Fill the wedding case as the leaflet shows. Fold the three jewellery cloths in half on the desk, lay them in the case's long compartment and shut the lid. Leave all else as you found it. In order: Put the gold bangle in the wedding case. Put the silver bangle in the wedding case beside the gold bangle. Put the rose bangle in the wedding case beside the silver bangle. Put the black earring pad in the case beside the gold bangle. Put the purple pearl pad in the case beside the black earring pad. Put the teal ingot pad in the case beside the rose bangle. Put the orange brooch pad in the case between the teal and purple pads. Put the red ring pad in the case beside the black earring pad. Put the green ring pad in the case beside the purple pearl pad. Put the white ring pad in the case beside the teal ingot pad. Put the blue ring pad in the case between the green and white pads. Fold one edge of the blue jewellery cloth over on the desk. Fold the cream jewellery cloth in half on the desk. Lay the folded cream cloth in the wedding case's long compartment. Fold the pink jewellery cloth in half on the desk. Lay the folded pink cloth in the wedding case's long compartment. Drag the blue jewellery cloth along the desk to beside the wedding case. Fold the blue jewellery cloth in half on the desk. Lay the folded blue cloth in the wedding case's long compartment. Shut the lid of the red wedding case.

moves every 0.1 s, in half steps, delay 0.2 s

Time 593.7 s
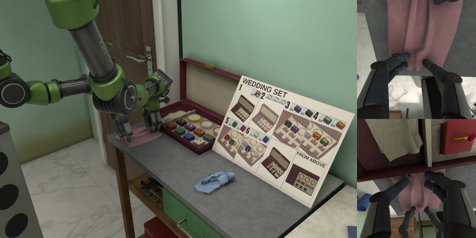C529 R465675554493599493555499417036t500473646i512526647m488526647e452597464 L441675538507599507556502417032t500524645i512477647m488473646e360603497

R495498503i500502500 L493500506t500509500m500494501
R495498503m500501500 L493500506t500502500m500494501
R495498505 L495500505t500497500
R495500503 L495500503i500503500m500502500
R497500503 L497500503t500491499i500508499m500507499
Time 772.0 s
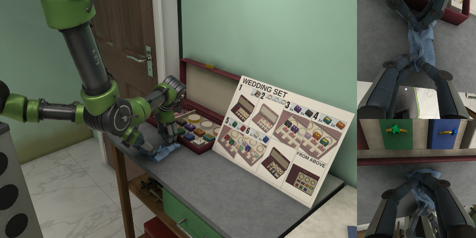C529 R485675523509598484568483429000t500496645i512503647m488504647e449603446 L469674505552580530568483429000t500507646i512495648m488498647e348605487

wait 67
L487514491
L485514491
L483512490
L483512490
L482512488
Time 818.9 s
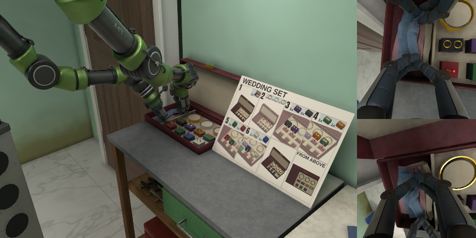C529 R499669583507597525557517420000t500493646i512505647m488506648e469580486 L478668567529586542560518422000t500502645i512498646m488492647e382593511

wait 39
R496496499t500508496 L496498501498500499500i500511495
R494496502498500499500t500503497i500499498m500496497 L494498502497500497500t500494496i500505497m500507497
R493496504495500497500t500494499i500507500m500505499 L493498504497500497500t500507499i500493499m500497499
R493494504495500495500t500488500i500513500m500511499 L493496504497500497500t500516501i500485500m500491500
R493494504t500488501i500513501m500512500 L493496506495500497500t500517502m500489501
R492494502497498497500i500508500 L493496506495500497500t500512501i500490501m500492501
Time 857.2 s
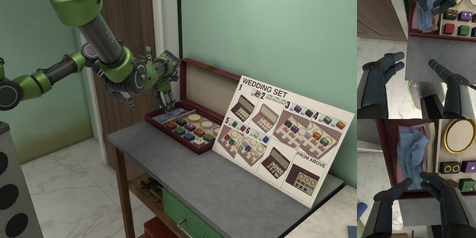C529 R481663575509600503565497424015t500483645i512515647m488515647e458588480 L441645555533591525561500421050t500534645i512467647m488467647e352604494

R495524495 L425476491491500513500
R497524497 L432480493493500512500
R499520498 L441482495492500510500
R499514498500500500500 L458488497496500507500
R499508498 L472490497497500505500
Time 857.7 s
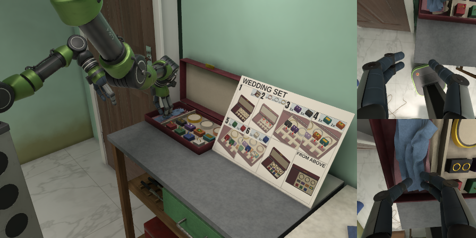C529 R479669574508600500567494426015t500483645i512515647m488515647e458585483 L425639553524595519561500421050t500534645i512467647m488467647e348604490

L485496498
hold
hold
hold
hold
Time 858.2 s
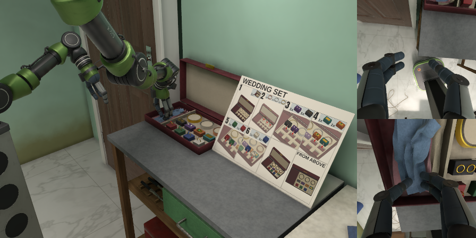C529 R479671574508600500567494426015t500483645i512515647m488515647e459584484 L419638553521596516561500421050t500534645i512467647m488467647e347605489

R499502498
R499504498
R499506498
hold
R499502498
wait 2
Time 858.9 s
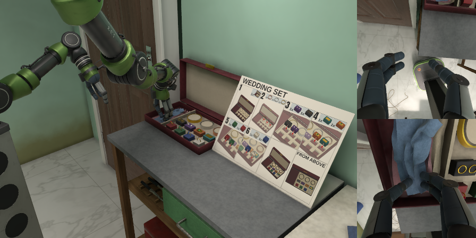C529 R479673574508600500567494426015t500483645i512515647m488515647e459584485 L419638553521596516561500421050t500534645i512467647m488467647e347605489

Rm500501500
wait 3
R499502498
hold
hold
Rm500501500
R499500496
hold
hold
Rt500491500i500509499m500511500
Rt500487500i500510499m500514500
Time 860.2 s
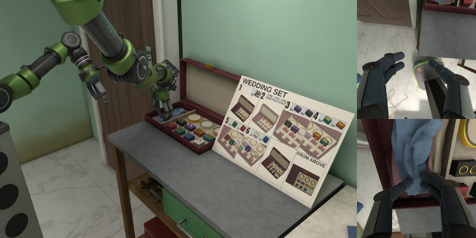C529 R479673574508600500567494426014t500483645i512515647m488515646e459583486 L419638553521596516561500421050t500534645i512467647m488467647e347605489

Rt500487500m500514501
Rt500491500i500504500m500511501
Rm500505501
Rt500503500i500498500m500498500
Rt500511498i500493499m500491499
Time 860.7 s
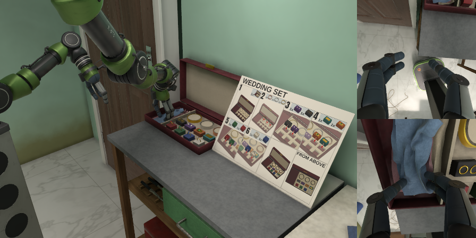C529 R479673574508600500567494426039t500470645i512524646m488528646e459583485 L419638553521596516561500421050t500534645i512467647m488467647e347605489

Rt500517496i500489497m500487497
Rt500515496i500490497m500488497
Rt500507499i500494499m500493499
Rt500501501i500498501m500498501
Rt500498502i500500501
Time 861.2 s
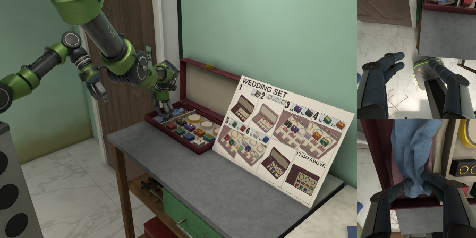C529 R479673574508600500567494426015t500484642i512515644m488518644e459583485 L419638553521596516561500421050t500534645i512467647m488467647e347605489

Rt500498502i500501501
Rt500498501i500501501
Rt500498501m500501501
hold
Rt500498501
Ri500500501
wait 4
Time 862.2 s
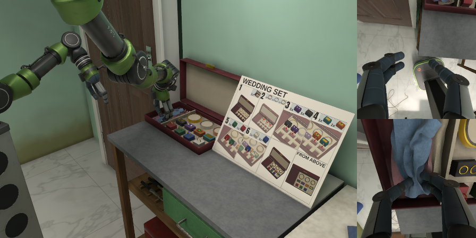C529 R479673574508600500567494426016t500483645i512515647m488517646e459583485 L419638553521596516561500421050t500534645i512467647m488467647e347605489

hold
hold
hold
hold
R498498499
R498496499
hold
R499496498
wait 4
Rt500499500i500501500m500501500
Rt500495500i500506500m500505500
Rt500491500i500511500m500508500
Rt500491500i500511500m500509500
hold
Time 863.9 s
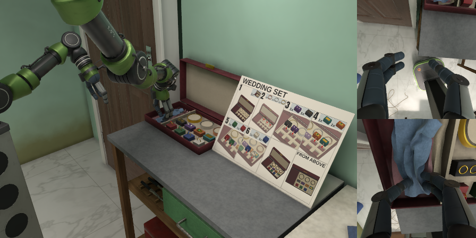C529 R479673574508600500567494426023t500479645i512518647m488520646e459584485 L419638553521596516561500421050t500534645i512467647m488467647e347605489

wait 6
R498498499
hold
hold
hold
hold
R499494498 L499494498
R499482498e501480504 L499482498e503482503
R499464498e501462504 L499464498e503466503
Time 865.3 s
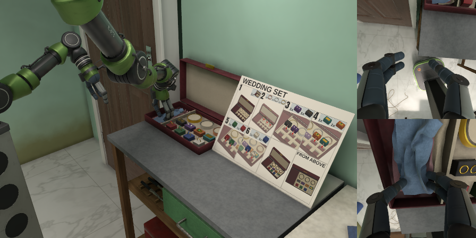C529 R479673574508600500567494426039t500472645i512527647m488528646e459583486 L419638553521596516561500421050t500534645i512467647m488467647e347605489

R499444498e501450502 L499446498e503452505
R499436496e499450498 L499438496e503448505
R499438496e499450498 L499438496e503448505
R499446496e501446504 L499446496e503450505
R499450498e502446506 L499450498e503450503
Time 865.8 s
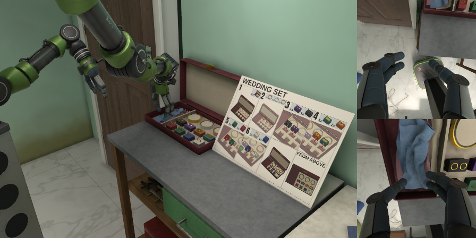C529 R479665575508600500566494425039t500472645i512527647m488528646e459577485 L419630553521596516561500421050t500534645i512467647m488467647e347598490

R499456498e503444510 L499458498e503450503
R499470498e505450511 L499472498e501458502
hold
hold
L499498498500500500500
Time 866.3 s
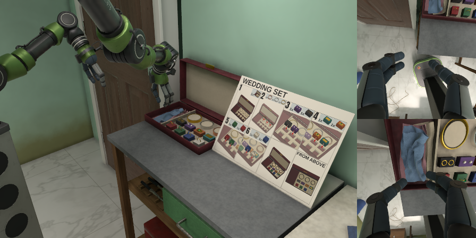C529 R479654574508600500567494426039t500472645i512527647m488528646e459566485 L419619553521596516561500421050t500534645i512467647m488467647e347587489

hold
hold
hold
L499502498
R499496496e499512498 L499510498e503510503
Re498526492 L499518498e503520503
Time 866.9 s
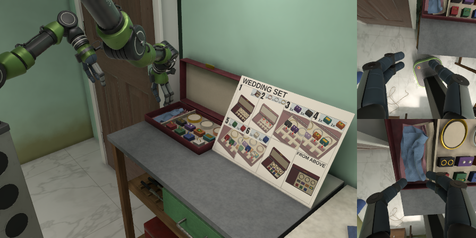C529 R479654574508600500567494426039t500472645i512527647m488528646e459565486 L419619553521596516561500421050t500534645i512467647m488467647e347586489

R499496498e495538489 L498524499e503530503
Re495544489 L499530498e503534503
Re495548489 L499536498e503538503
Re495552489 L499542498e503544503
Re497554490 L499546498e503548503
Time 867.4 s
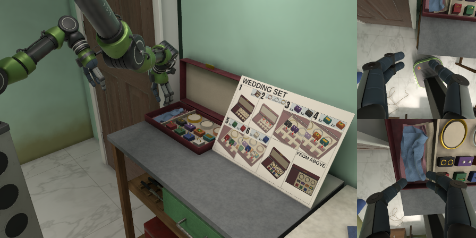C529 R479654574508600500567495426039t500472645i512527647m488528646e458571483 L419624553521597516561500421050t500534645i512467647m488467647e347590489

Re498556492 L499548498e503550503
Re498556494 L499548498e503550503
Re499554496 L499548498e503550503
Re499552498 L499548498e502550501
Re500548500 L499546498e502548501
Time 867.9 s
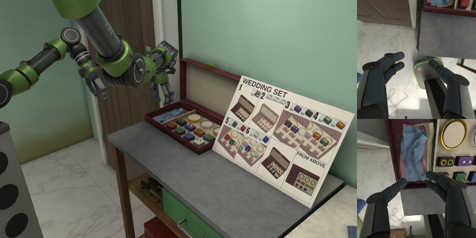C529 R479654574508600500567495426039t500472645i512527647m488528646e457584480 L419635553521597516561500421050t500534645i512467647m488467647e347601489

Re500544500 L499542498e502544501
R499500496e501538502 L499536498e502538501
Re501530502 L499530498e502532501
Re501522504 L499524498e501524502
L499516498e501518502
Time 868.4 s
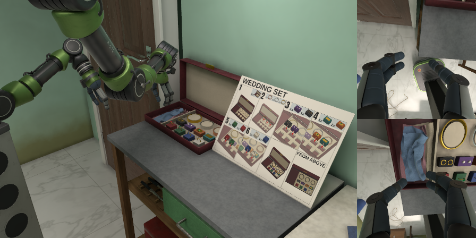C529 R479654574508600500567495426039t500472645i512527647m488528646e457595479 L419645553521596516561500421050t500534645i512467647m488467647e347611489

hold
hold
L499500498
hold
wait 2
R502500499t500506500i500493500m500494500
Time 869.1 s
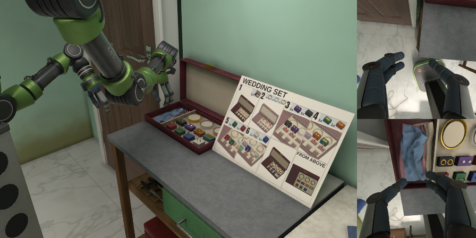C529 R479654574508600500567494426039t500472645i512527647m488528646e457598479 L419648553521596516561500421050t500534645i512467647m488467647e347614489

R505502503t500511500i500488500m500489500
R510506508500502500500t500511500m500489500
R515510511498502501500t500502500i500498499m500498500
R521514515t500506498i500494498m500495499
R526516520498504501500t500501500i500499500m500499500
R528522522t500506499i500495499m500495499
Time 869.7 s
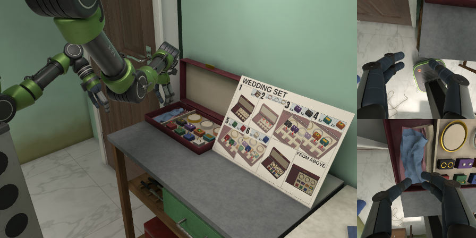C529 R481655576508600499566494425020t500481645i512517646m488518646e458597481 L419648553521596516561500421050t500534645i512467647m488467647e347614489

R529524523498504499500t500509497i500492498m500492498
R525528518t500499500i500500501m500499500
R521532515t500503499i500497499m500497499
R515538509500502500500t500495503i500504502m500503502
R508538506i500503501
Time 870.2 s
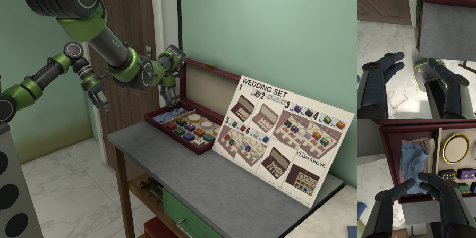C529 R487661581508600497564492424008t500487643i512512646m488512645e462590489 L419648553521596516561500421050t500534645i512467647m488467647e347614489

R505534503
R502528499m500501500
R501520498
R499512498
R499504498
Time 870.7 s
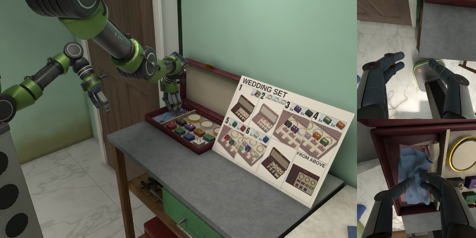C529 R489669582508600496564492423013t500484646i512514646m488515647e465584494 L419648553521596516561500421050t500534645i512467647m488467647e347614489

hold
hold
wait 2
R499500496
R499504498
R499506498
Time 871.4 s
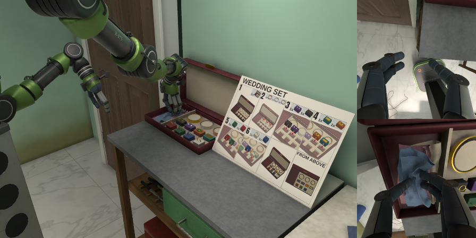C529 R489670582508600497564492423013t500484646i512515646m488515646e466582495 L419648553521596516561500421050t500534645i512467647m488467647e347614489

R499506498
R497504497
hold
hold
hold
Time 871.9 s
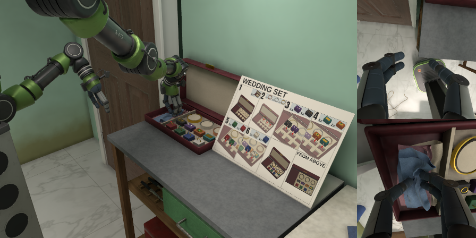C529 R489672583508600497564492423013t500484646i512515646m488515646e466580497 L419648553521596516561500421050t500534645i512467647m488467647e347614489

R499498496
hold
Rt500491500i500509500m500508500
Rt500485500i500514500m500514500
R499498496502500501500t500488500i500513500
Ri500509500
